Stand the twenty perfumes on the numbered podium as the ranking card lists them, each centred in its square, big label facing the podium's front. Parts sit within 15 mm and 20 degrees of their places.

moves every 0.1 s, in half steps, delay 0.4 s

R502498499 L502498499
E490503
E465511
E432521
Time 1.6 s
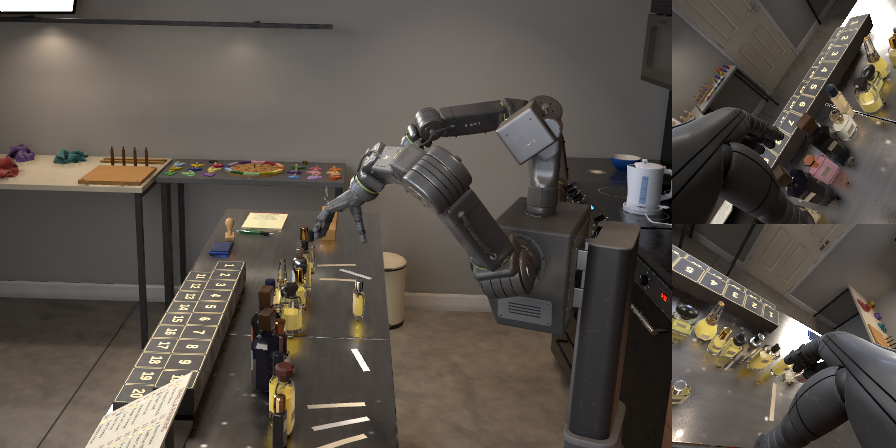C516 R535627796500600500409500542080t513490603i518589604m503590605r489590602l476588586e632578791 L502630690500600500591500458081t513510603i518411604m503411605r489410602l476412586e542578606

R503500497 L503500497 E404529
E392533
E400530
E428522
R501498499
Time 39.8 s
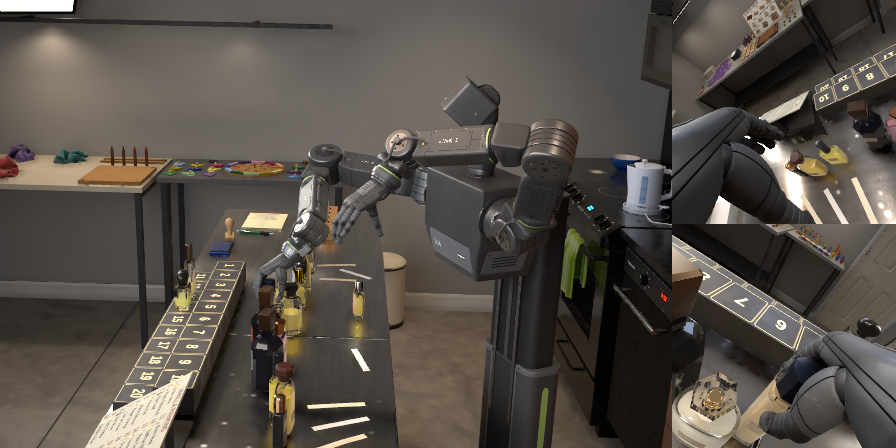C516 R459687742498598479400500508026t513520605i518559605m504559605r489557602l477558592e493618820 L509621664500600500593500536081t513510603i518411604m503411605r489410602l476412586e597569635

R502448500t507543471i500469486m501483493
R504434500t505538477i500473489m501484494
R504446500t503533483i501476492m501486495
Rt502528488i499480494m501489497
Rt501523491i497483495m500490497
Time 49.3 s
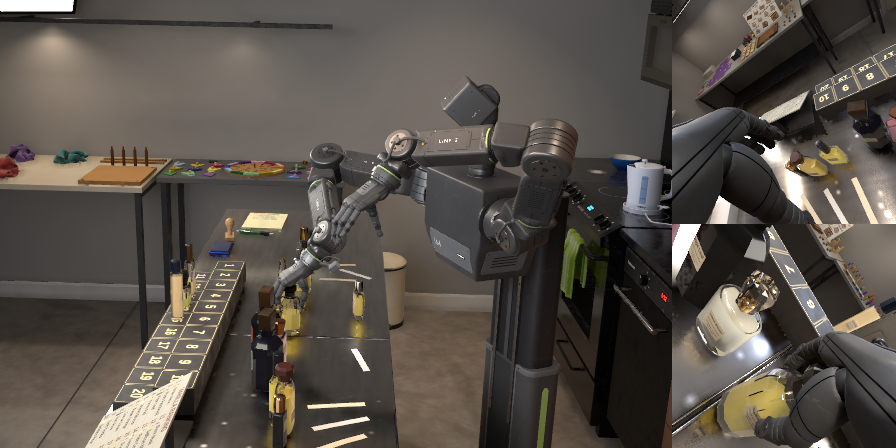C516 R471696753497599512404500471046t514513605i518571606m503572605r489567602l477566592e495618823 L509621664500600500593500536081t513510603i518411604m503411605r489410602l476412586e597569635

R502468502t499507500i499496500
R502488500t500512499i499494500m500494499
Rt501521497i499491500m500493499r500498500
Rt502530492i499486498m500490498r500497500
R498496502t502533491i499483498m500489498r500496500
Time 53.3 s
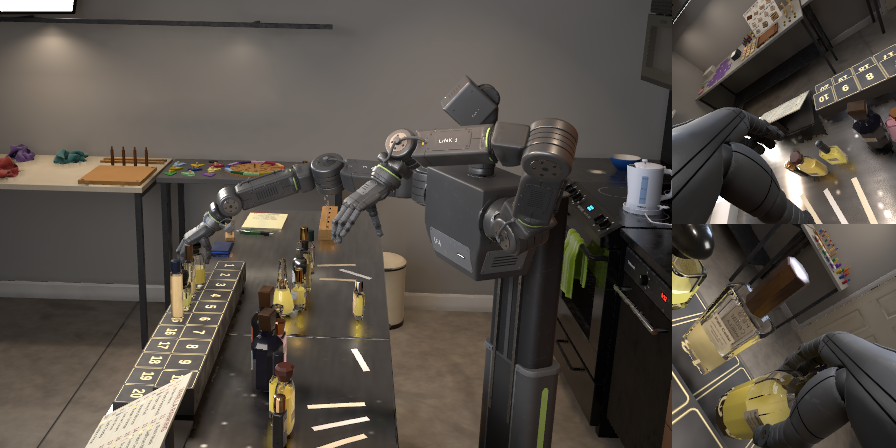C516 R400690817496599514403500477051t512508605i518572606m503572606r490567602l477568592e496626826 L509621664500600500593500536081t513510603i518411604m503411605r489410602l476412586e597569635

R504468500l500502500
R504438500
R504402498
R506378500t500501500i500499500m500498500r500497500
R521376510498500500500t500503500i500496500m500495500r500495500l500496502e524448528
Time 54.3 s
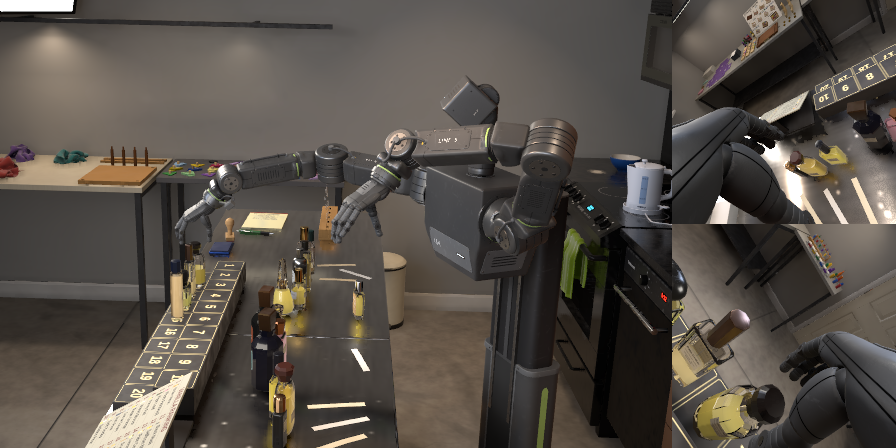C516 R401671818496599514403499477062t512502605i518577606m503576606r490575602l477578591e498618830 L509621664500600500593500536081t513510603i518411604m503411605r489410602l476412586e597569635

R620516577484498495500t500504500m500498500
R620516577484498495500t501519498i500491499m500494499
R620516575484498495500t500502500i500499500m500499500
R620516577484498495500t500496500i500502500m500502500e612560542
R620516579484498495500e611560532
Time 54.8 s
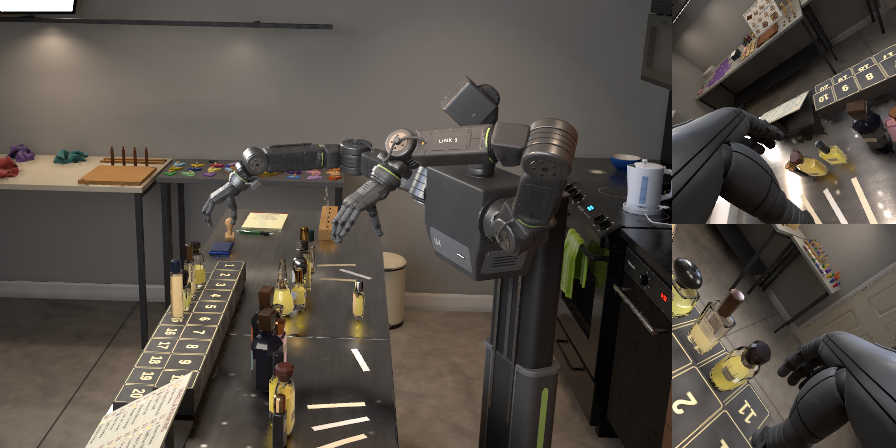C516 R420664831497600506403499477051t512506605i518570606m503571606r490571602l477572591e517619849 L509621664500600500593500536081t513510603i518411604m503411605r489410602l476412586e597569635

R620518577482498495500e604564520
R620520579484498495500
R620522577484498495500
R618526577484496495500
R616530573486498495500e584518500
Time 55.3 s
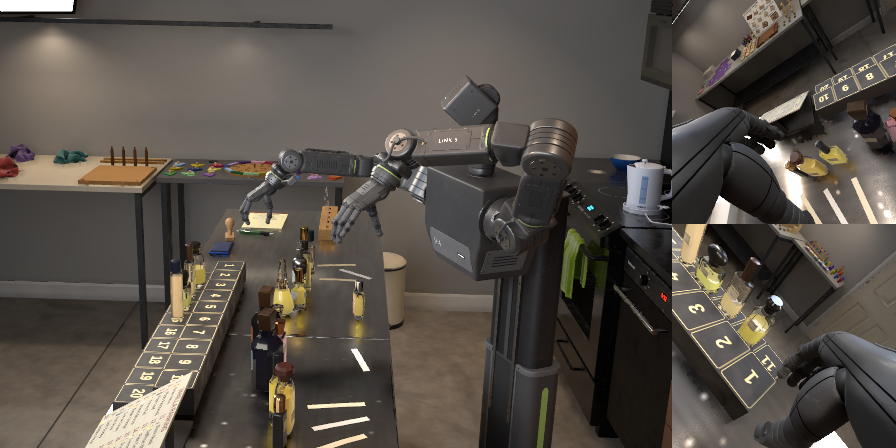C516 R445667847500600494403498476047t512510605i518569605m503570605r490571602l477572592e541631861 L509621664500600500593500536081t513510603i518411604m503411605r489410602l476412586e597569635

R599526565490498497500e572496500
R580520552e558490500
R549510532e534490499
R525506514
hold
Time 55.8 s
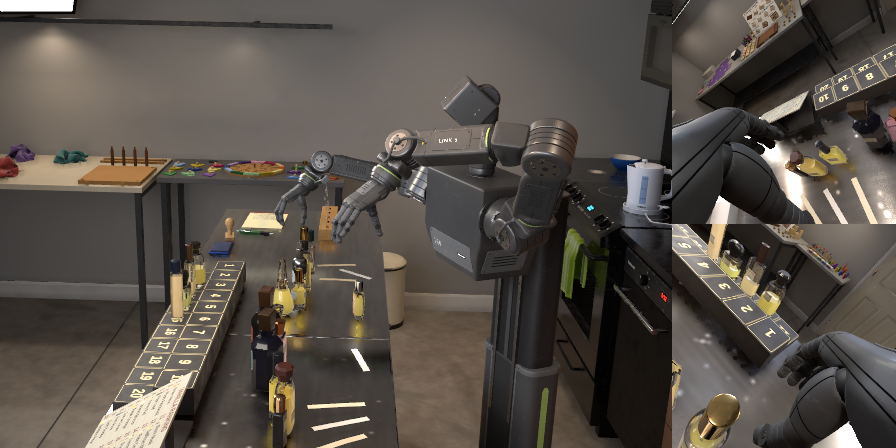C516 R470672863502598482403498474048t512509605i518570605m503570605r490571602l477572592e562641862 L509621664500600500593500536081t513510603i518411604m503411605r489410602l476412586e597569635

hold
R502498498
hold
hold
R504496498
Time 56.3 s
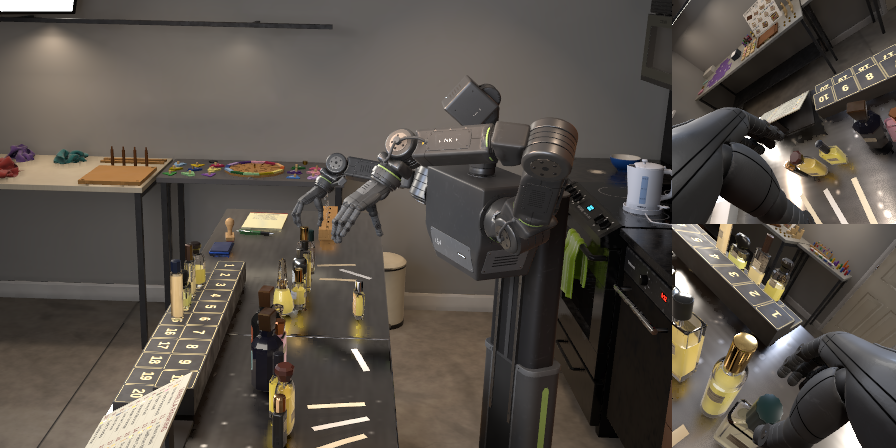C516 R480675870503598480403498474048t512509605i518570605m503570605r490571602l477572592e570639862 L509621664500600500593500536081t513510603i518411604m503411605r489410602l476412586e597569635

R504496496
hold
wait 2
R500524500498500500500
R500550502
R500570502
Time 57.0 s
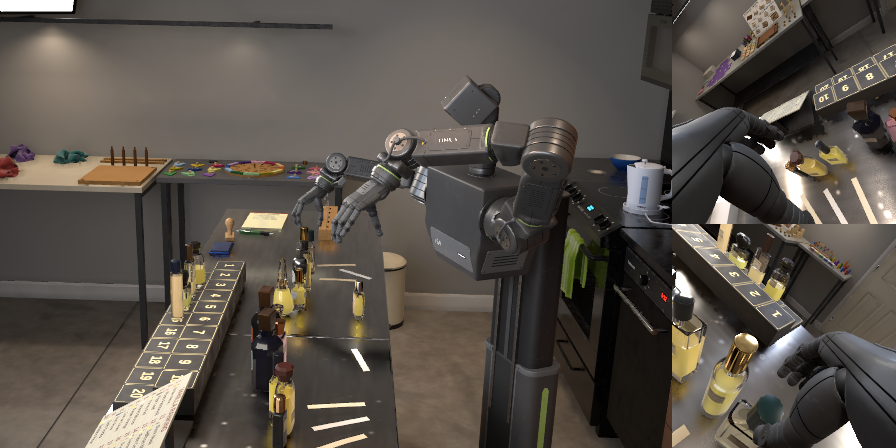C516 R480675870503598480403498474048t512509605i518570605m503570605r490571602l477572592e570639862 L509621664500600500593500536081t513510603i518411604m503411605r489410602l476412586e597569635

R500574500
R502566500
R504552498t500503500i500497500m500497500r500497500l500497500
R504536498t500508500i500492500m500492500r500492500l500491500
R504524498t500512500i500488500m500488500r500488500l500488500
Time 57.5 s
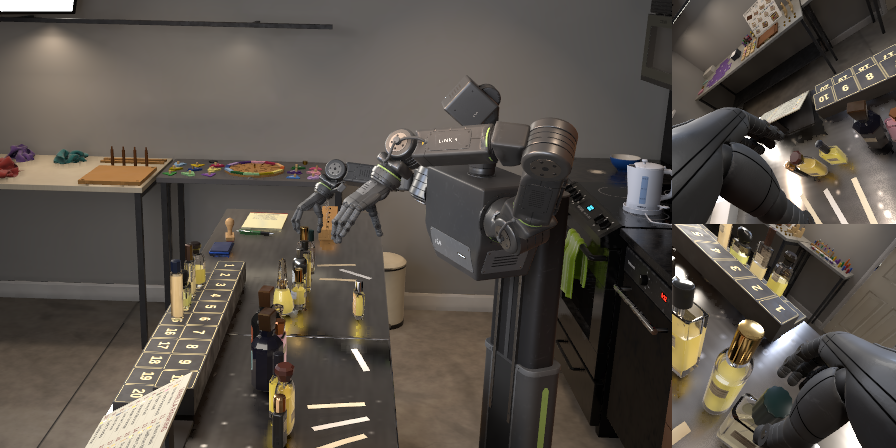C516 R480682870503598479403498474048t512509605i518570605m503570605r490571602l477572592e569641862 L509621664500600500593500536081t513510603i518411604m503411605r489410602l476412586e597569635

R502514498t500502500i500498500m500498500r500494500l500494500
Rt501515497i500492499m500496499r500494500l500495500
Rt503534487i499482495m500492497r500496500l500497500
Rt507548471i499471488m501484494r500496500l500496500
Rt507547469i499469486m501484494r501491497
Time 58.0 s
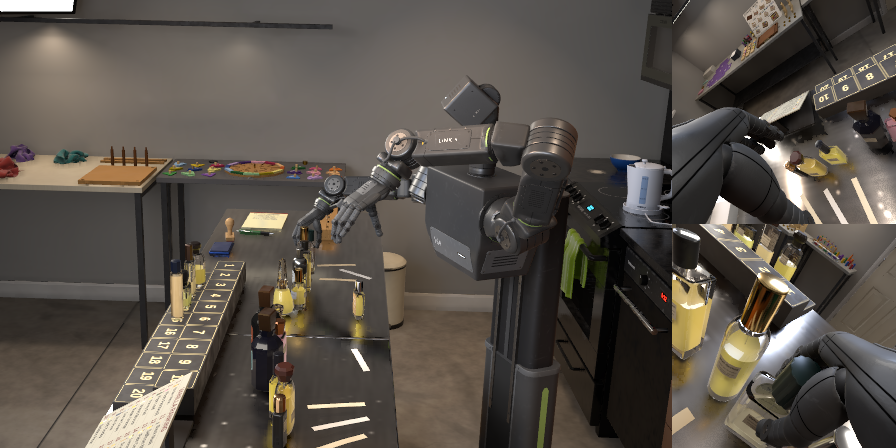C516 R480693870503598479403498474034t512516605i518562606m503562605r490563602l477564592e569644861 L509621664500600500593500536081t513510603i518411604m503411605r489410602l476412586e597569635

R502494500t507547469i500467485m501483494r501490497l500497500
R502484500t506544473i500468487r501491497
R500468498t503539478i500473490m500486495r500493498
R496444498t501534484i500478493m500489497r500496499
R494418498t499527489i500482495m500492498r500497500e496484504
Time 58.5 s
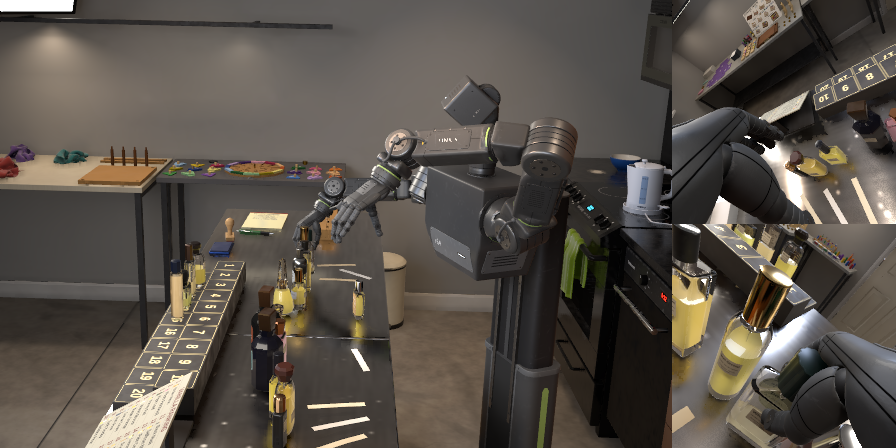C516 R480694870503598479403498474025t514523604i517561605m504560605r489559602l477558592e569644861 L509621664500600500593500536081t513510603i518411604m503411605r489410602l476412586e597569635

R490392499t497519494i501487497m500494499r500498500
R482376499t496512497i501490498m500496499e481458510
R458386501500502500500t497508498i500492499m500497499r500498499e457444511
R430412501500504500500t498508498i500494499m500498499
R400456500500506500500t500509498
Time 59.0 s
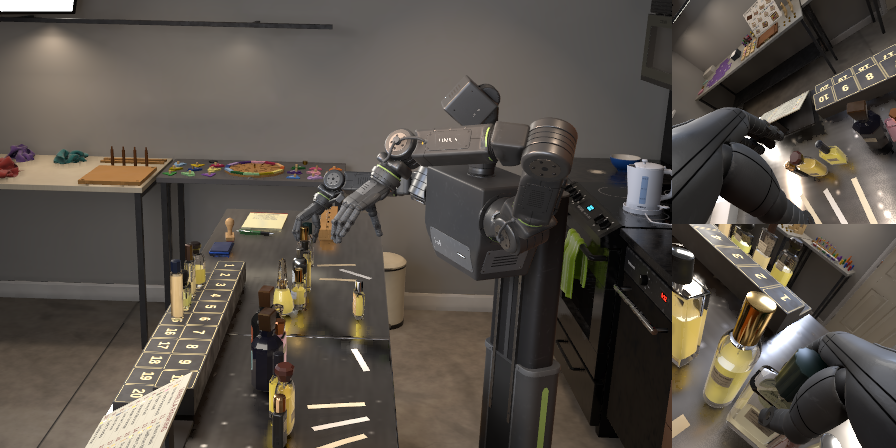C516 R479687870503598479403498474026t515522604i517561606m503559605r489558602l477556592e569642862 L509621664500600500593500536081t513510603i518411604m503411605r489410602l476412586e597569635

R379492497500508500500t501514497i500493498m500497499
R373518486502510500500t502523493i499488496m501495498
R377526465502510502500t504533487i499483494m501492497r501496499
R408530429502510502500t504535485i499482494m500491497r501495499
R442528398502512502500t504536484i500480493
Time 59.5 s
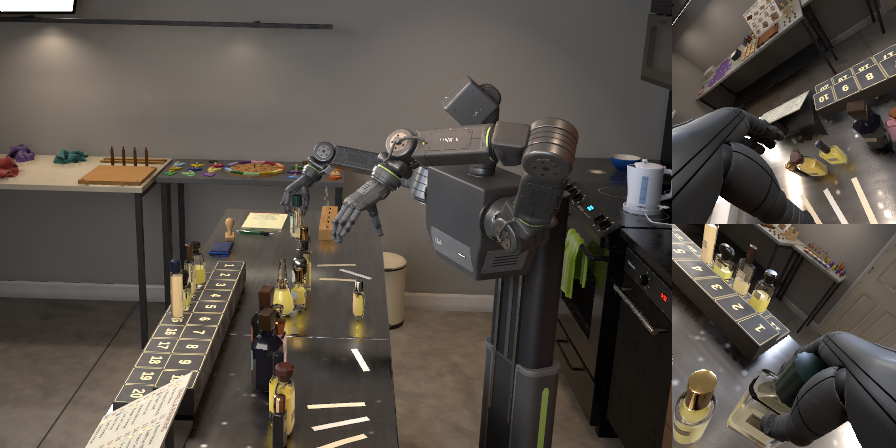C516 R468666870503598479403498476028t511518604i518559606m503559605r489558602l477556592e558632863 L509621664500600500593500536081t513510603i518411604m503411605r489410602l476412586e597569635

R474528374502510502500t504535485
R494526366500510502500t504532487i499482494
R503524381t503527490i498485496m501493498
R507518405t503524492i499487496m501494498r500496499
R508510441t502522493i500488497m500495499
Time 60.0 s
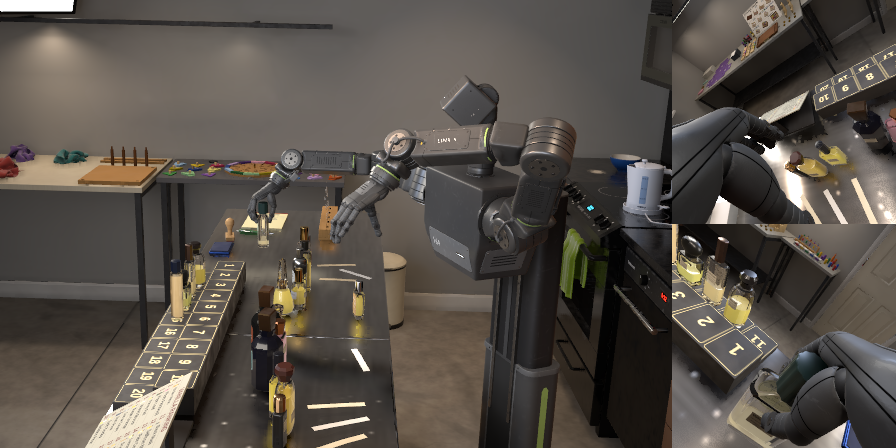C516 R444672861502598479402499483026t512520604i518559605m503559605r490559602l477556592e539627860 L509621664500600500593500536081t513510603i518411604m503411605r489410602l476412586e597569635

Rt501520494m500495499
R505498492500502500500t501519495i500489498
Rt501517495r500497499
Ri500490498m500496499
Rt500516496
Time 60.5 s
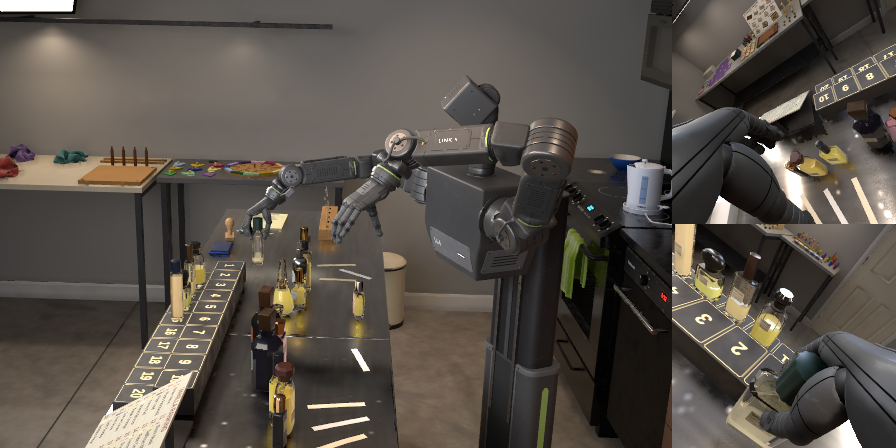C516 R443677838501598479401498487026t513520604i518559605m503559605r490558602l477556592e539626860 L509621664500600500593500536081t513510603i518411604m503411605r489410602l476412586e597569635

Rt501519495i499489497m500495499 B500501500
Rt501524492i499486496m500494498 B502505500
Rt502525492 B506514500
Ri500485496m501493498l500498500 B511525500
Rt502527491i500484496m501492498r500496499 B516535501
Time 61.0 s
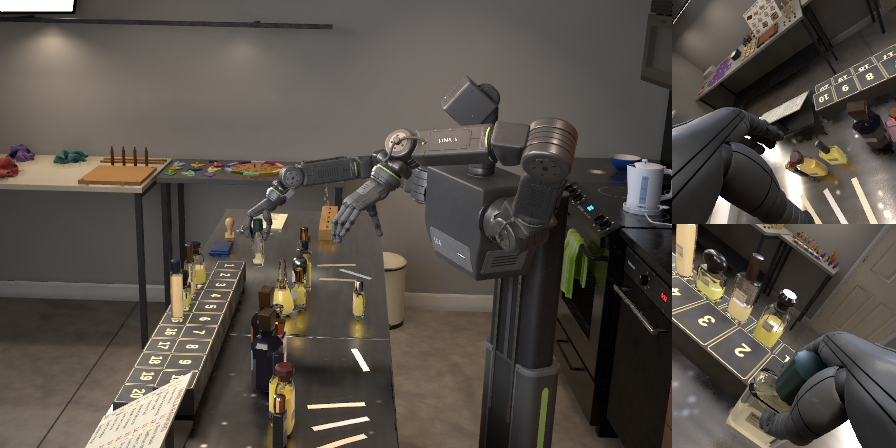C516 R443677837501598479401498488027t513519604i518559606m503559605r489558602l477556592e539626860 L509621664500600500593500536081t513510603i518411604m503411605r489410602l476412586e597569635

Rt502526492i500485496 B520544501
Rt502524493i499486496m500493498r500497499 B523551501
Rt501520494i499488497m500494498 B525556501
Rt501516496i499490498m500496499r500498499 B527560501
Rt501513497i500492498 B528562501
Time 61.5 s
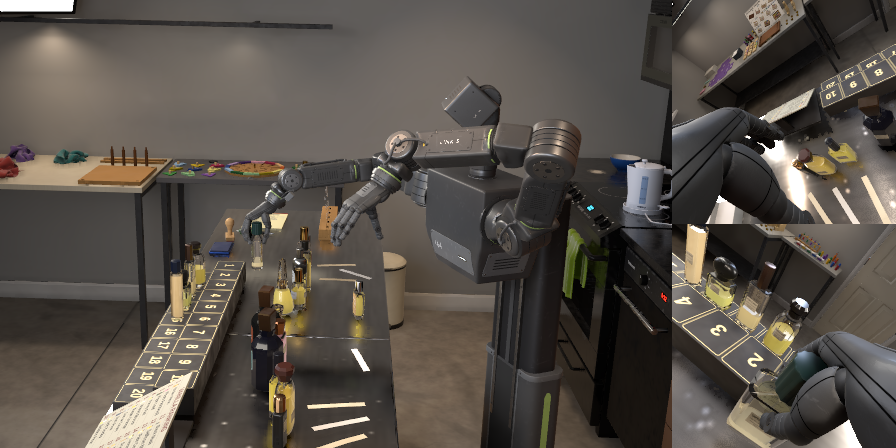C516 R443677828501598479401498488026t512519604i518559606m504559605r489558602l477554592e539626850 L509621655500600500593500536081t513510603i518411604m503411605r489410602l476412586e597570624

Rt500511498i500493498m500497499r501499500 B528562501
Rt500510498 B527560501
Rt500512498 B525557501
Rt501517496i500492498m500496499 B523552501
Rt502520495i500490498m500495499r500498499 B520546501
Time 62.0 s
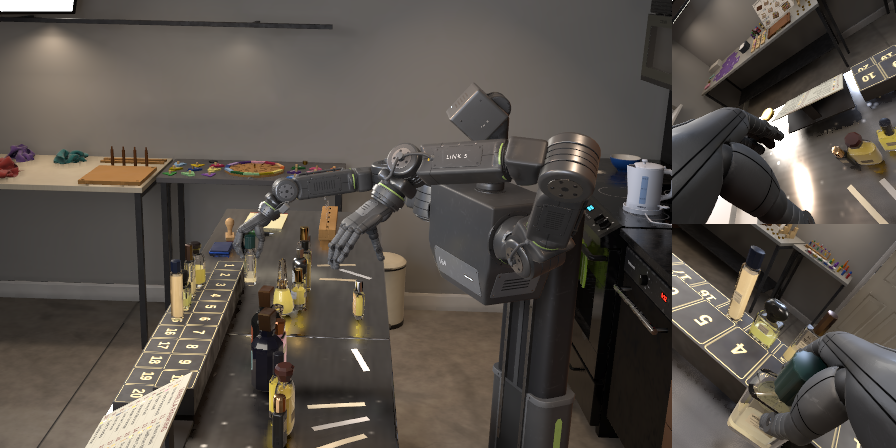C516 R441677794501598479401498488027t512519605i518559606m503559606r489558602l477554592e537626817 L507621621500600500593500537081t513510603i518411604m503411605r489410602l476412586e596569592

B516537501
Rt502519495m500495498 B512528500
Rt501517496i499490498 B508517500
Rt501514497i499491498m500496499r500499500 B504507500
Rt501513497i499492498
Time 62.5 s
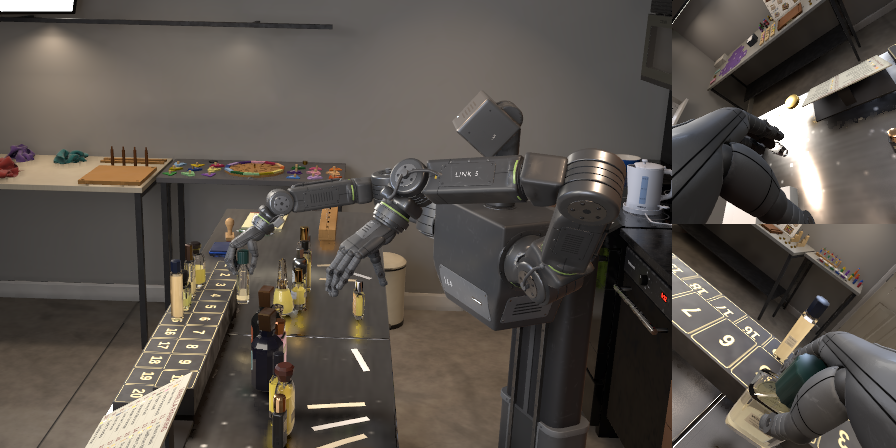C516 R439677760501598480401498487027t512519605i518559605m503559606r490558602l477554592e535626785 L507621588500600500593500537081t513510603i518411604m503411605r489410602l476412586e595569560

hold
Rt501512497i500493498
Rt501511498m500497499
hold
Rt501516496i500491498m500496498
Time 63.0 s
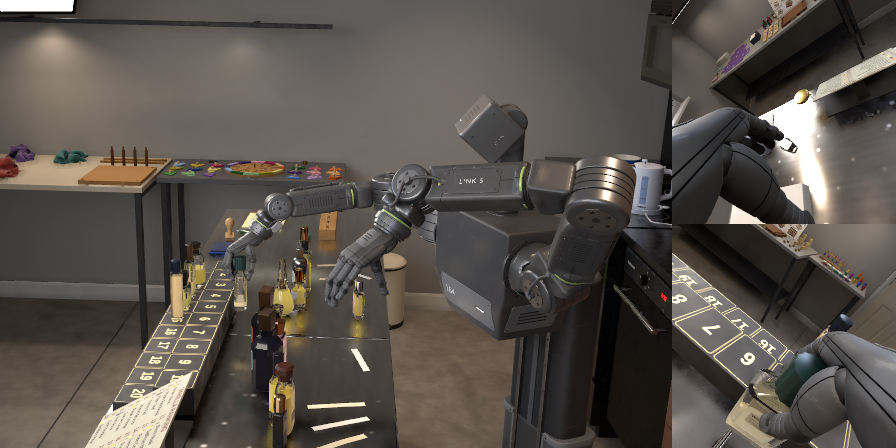C516 R439677752501598479401498487027t512519605i517559606m503559606r490559602l477554592e535626776 L506621579500600500593500537081t513510603i518411604m503411605r489410602l476412586e595569551

Rt502519495i500490498m500495498
Rt502520494r500498500
Rt502521494i499488497m501494498
hold
Rt501520494r500497499
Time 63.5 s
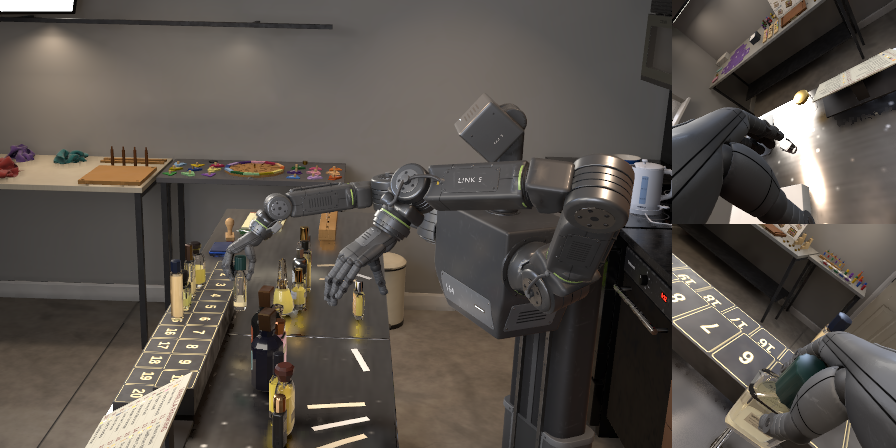C516 R439677752501598479401498487027t512518605i518559605m503559605r490558602l477554592e535626776 L506621579500600500593500537081t513510603i518411604m503411605r489410602l476412586e595569551

Ri500488497m500494498
R497494486
R484488465
R468484438500502500500
R454484411500504500500
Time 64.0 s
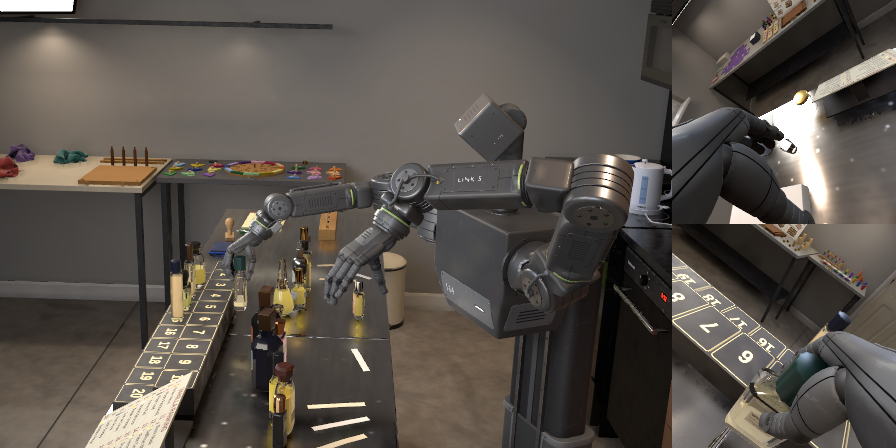C516 R439677752501598479401498487027t513520605i517559606m504559605r490558602l477554592e535626776 L506621580500600500593500537081t513510603i518411604m503411605r489410602l476412586e595569551

R445488394500506500500
R440490386
R440492384500506500500
R440494386
R440494386500506502500
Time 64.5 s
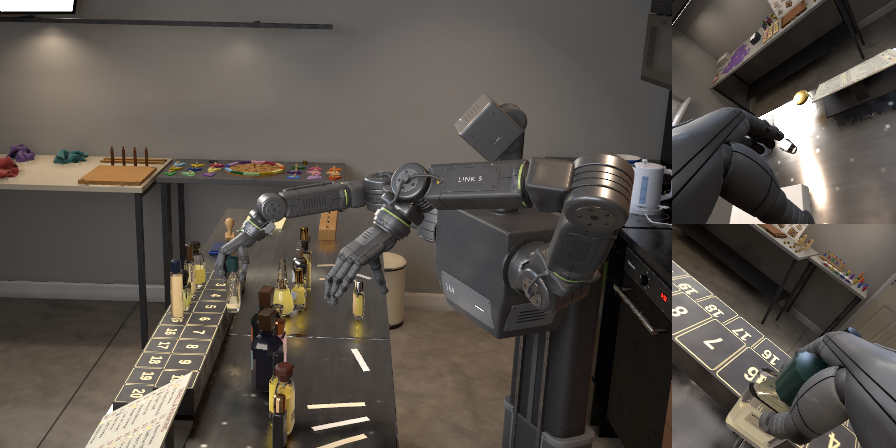C516 R434675744501598479401499488027t513520605i518559606m503559605r490558602l477554592e529625774 L506621580500600500593500537081t513510603i518411604m503411605r489410602l476412586e595569551

R440494386500506502500e415486426
R440494386500506502500e414488420
R440492386500506502500e422484413
R440492386500506502500
R440492386498506500500
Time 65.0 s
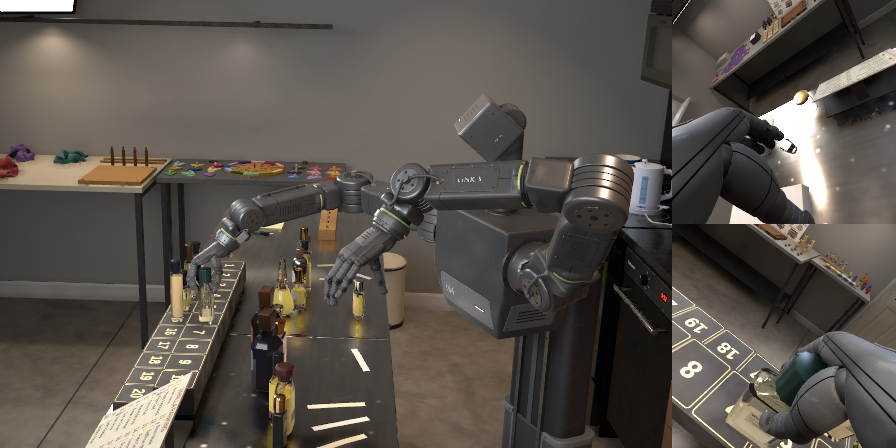C516 R420674719501598479400499492027t513520605i518559606m503559605r490558602l477554592e510623763 L506621580500600500593500537081t513510603i518411604m503411605r489410602l476412586e595569551

R440500386498506500500
R442512388
R449528401500504502500
R461542422
R475552452
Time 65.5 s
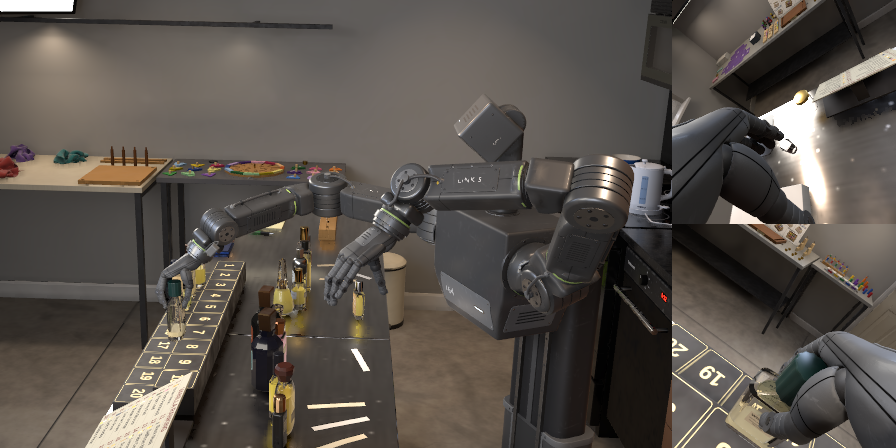C516 R406674695500598479400499496027t513520605i518559606m503559605r490558602l477554592e494621745 L506621580500600500593500537081t513510603i518411604m503411605r489410602l476412586e595569551

R488550477
R497542492
R502530500t500519495r500498500
R502522502t500510498i500494499m500497499r500499500
R502512500t501500500i500500501m500499500r500499500
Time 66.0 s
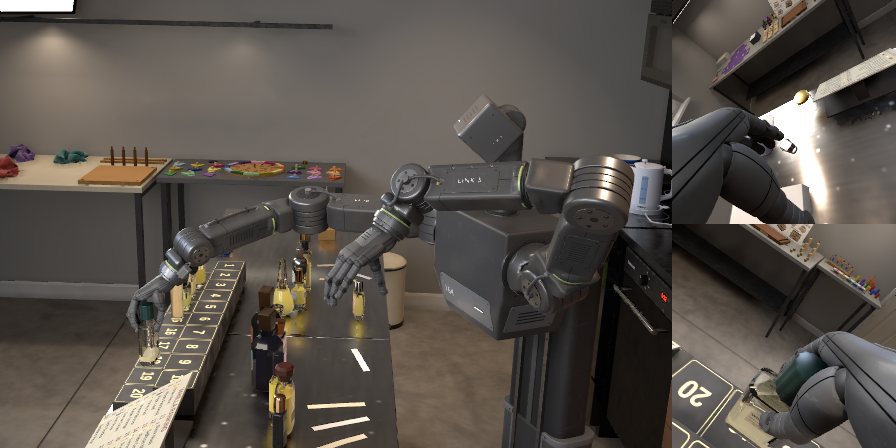C516 R395681675500598478400500498027t513520605i518559606m503559605r490558602l477554592e484625723 L506621579500600500593500537081t513510603i518411604m503411605r489410602l476412586e595569551

Rt500499500i500501500m500501500r500501500l500501500
Rt500499500i500502500m500502500r500502500l500502500
Rt500499500m500503500r500503500l500503500
Rt500498500i500503500m500503500r500503500l500504500
Rt499492499i500507499m500508500r500508500l500512500
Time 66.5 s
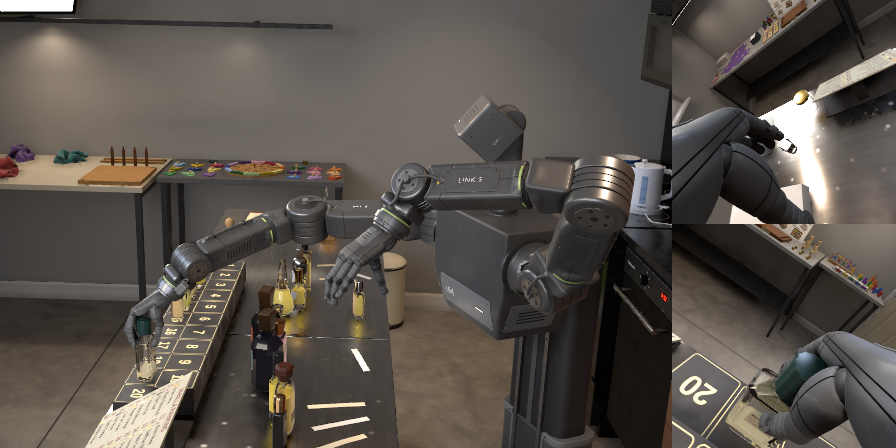C516 R394688674499598478400499499028t513518605i518560606m503559605r490558602l477554592e483629720 L506621580500600500593500537081t513510603i518411604m503411605r489410602l476412586e595569551

R504498502i500507499r500508500l500514500
Rt500495500
Rt500499500
R504482500
R504454500e498476502
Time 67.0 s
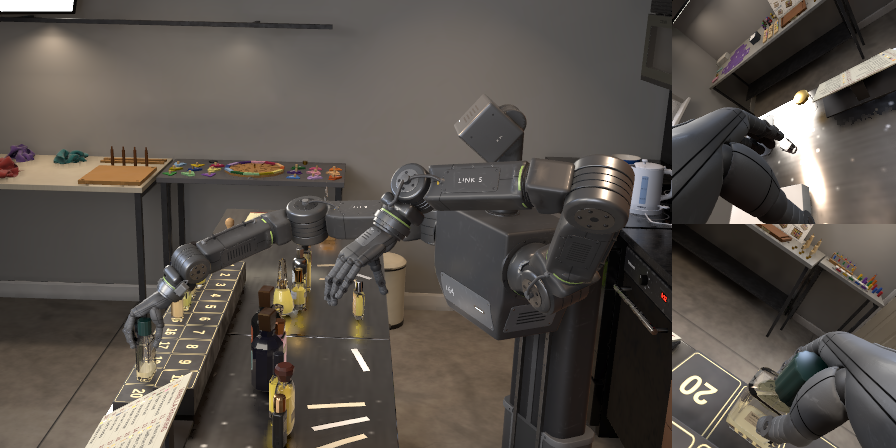C516 R394688674499598478400499499037t513514605i518564606m503564605r489563602l476560592e483630720 L506621580500600500593500537081t513510603i518411604m503411605r489410602l476412586e595569551

R504418500t500502500i500499500r500497500l500497500e499458508
R504386500t501515498i500493499m500496499e503444510
R517378511t500503500i500498500m500498500r500498500l500499500
R538386525t500510499i500494500m500496500r500499500l500499500
R565418548502498500500t499495501i500500501m500499501
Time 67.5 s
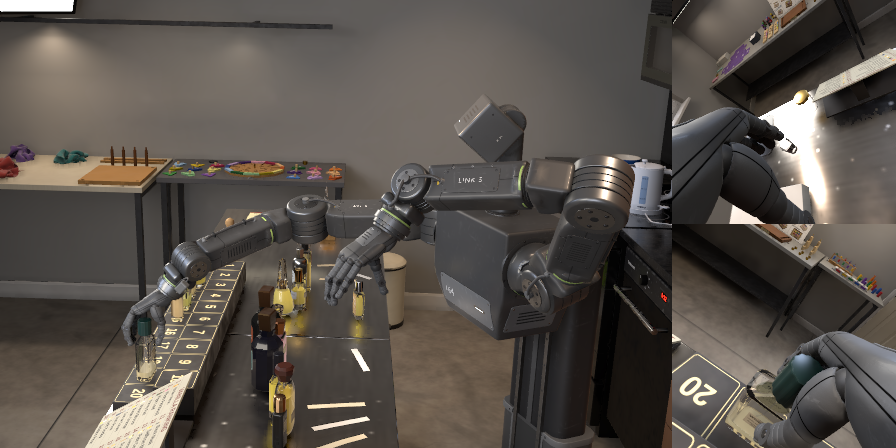C516 R395686674499598478400499499046t513510604i518569605m503569605r489569602l476571592e483628720 L506621580500600500593500537081t513510603i518411604m503411605r489410602l476412586e595569551

R591454568506494500500m500499500
R608484579508492499500
R614500584508490499500e572496617
R616506584508490499500
R618506584508490499500
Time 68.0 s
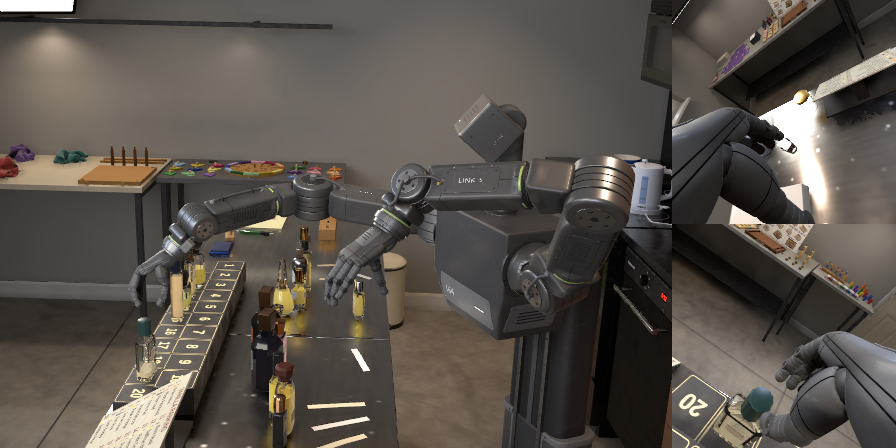C516 R399663677499598479400498499032t513519604i518563605m503565605r490566602l476567592e486617730 L506621579500600500593500537081t513510603i518411604m503411605r489410602l476412586e595569551

R618506584508490497500
R618506584508490497500
R616506584508490497500
R616506584510490499500
R616508584510490499500
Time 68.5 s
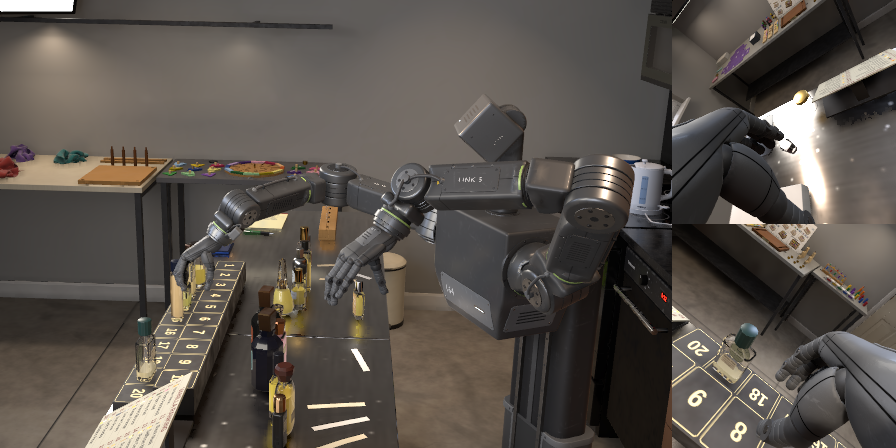C516 R422662695499599484400497493039t512513605i518565606m503565605r490566602l476567592e502616755 L506621580500600500593500537081t513510603i518411604m503411605r489410602l476412586e595569551

R616510584508490499500
R616518584508490497500
R614528582508490497500e638548531
R612540581510490499500e644548518
R610548579508490499500e649546506
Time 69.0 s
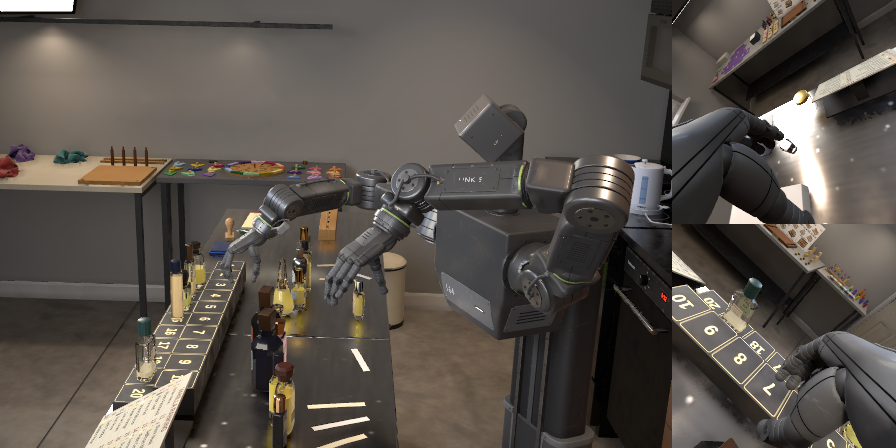C516 R447663713499600490401498486039t512513605i518565606m503565605r490566602l476567592e526625773 L506621580500600500593500537081t513510603i518411604m503411605r489410602l476412586e595569551

R610554579508490499500e648534492
R610554579508492497500e649524482
R599550571506494498500e635514475
R582540559504496500500e612506472
R557528540e575504477
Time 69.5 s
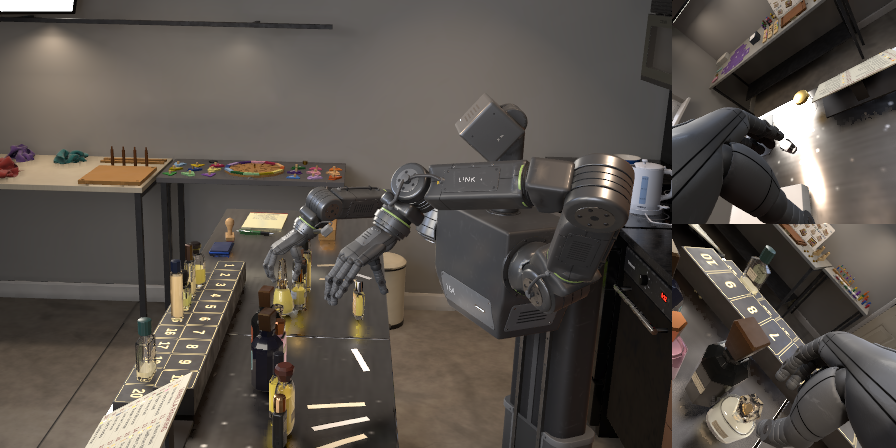C516 R470670731499600496402498479039t512513605i518565606m503565605r490566602l476567592e556634779 L506621580500600500593500537081t513510603i518411604m503411605r489410602l476412586e594569551

R532514522
hold
hold
hold
hold
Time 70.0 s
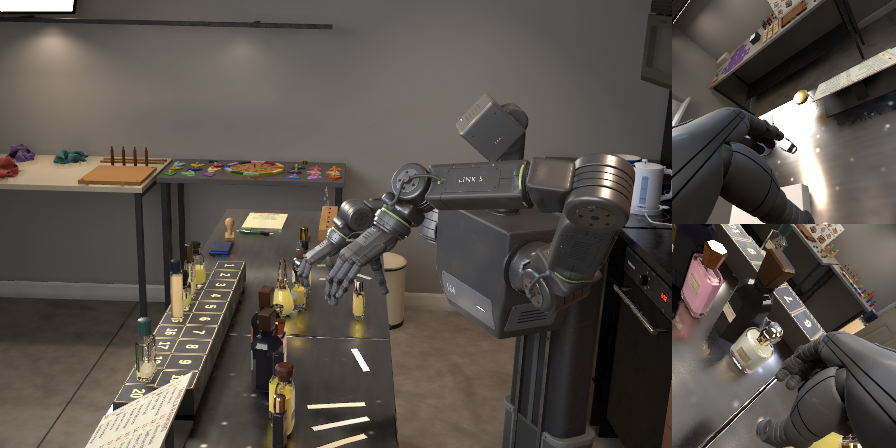C516 R490680746499600500403499474039t512513605i518565606m503565605r490566602l476567592e583638774 L507621580500600500593500537081t513510603i518411604m503411605r489410602l476412586e594569551

hold
hold
R502500500
hold
hold
R502500500
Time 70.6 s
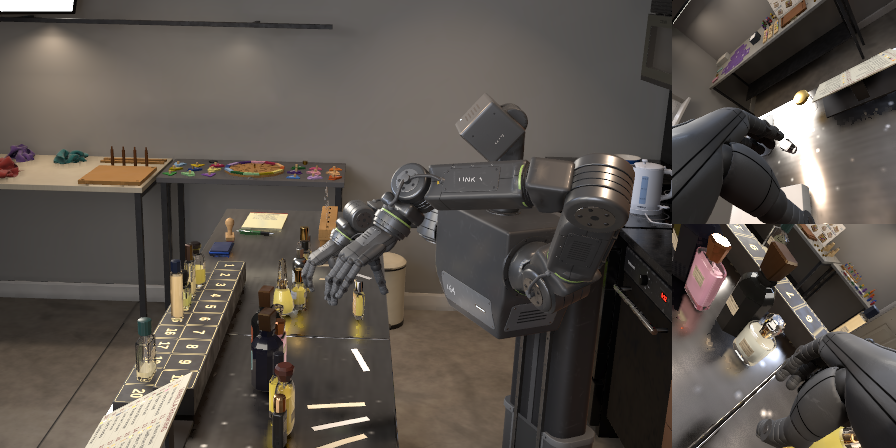C516 R491680747500600500403500474039t512513605i518565606m503565605r490566602l476567592e585638774 L506621580500600500593500537081t513510603i518411604m503411605r489410602l476412586e594569551

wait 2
B497498500
B488493500
B474485500
B462477500
B454472499
B450470499
B450471500
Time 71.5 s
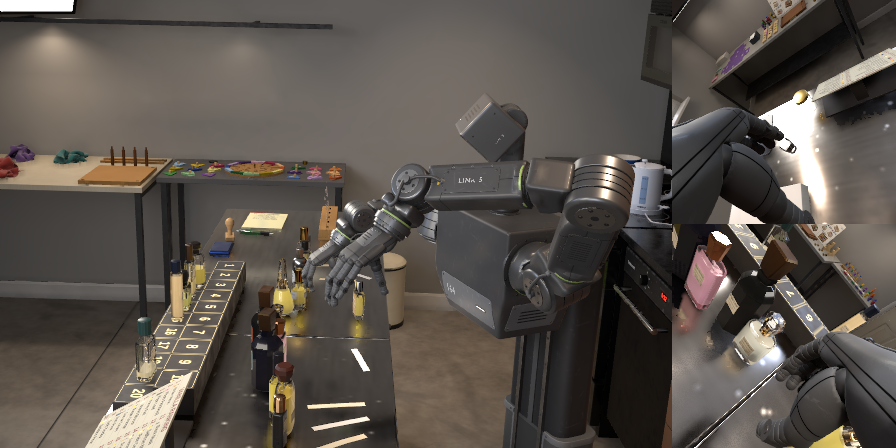C516 R491681748500600500403500474039t512513605i518565606m503565605r490566602l476567592e586638776 L507622580500600500593499537081t513510603i518411604m503411605r489410602l476412586e596569553

B456474500
B465479500
B477486500
hold
hold
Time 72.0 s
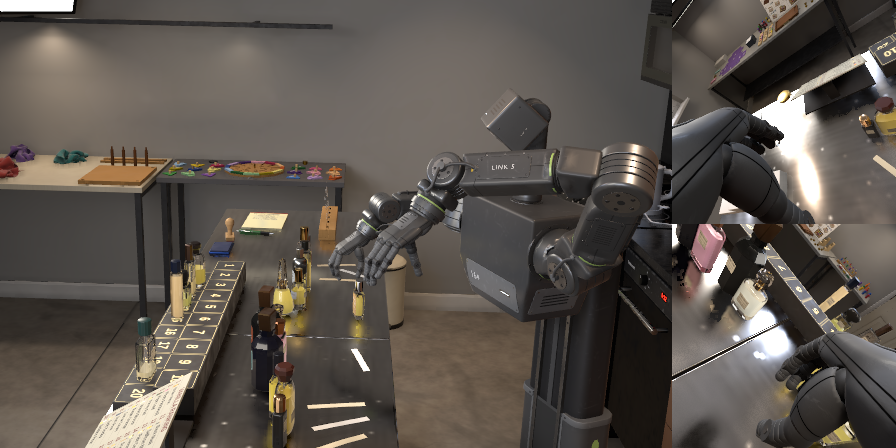C516 R510681772499600500403499474039t512513605i518565606m503565605r490566602l476567592e603638797 L525620605500600500593500537081t513510603i518411604m503411605r489410602l476412586e612569575

hold
hold
hold
hold
hold
